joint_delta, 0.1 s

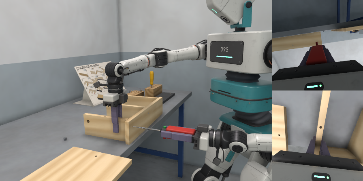R joints 85 1 -91 32 -92 86 -104, 623 -88 50, 0 -1 -100, -70 -71 1, 18. L joints 3 46 -45 113 -124 -10 -22, 466 65 69, 72 -69 0, 69 72 -1, 42. Torso joints 316. Base. Camera 844 806 420, -32 -92 -21, -94 33 -3

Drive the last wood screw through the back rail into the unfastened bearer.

R500501500502500498503483 L514499493496499507502490 B500500500
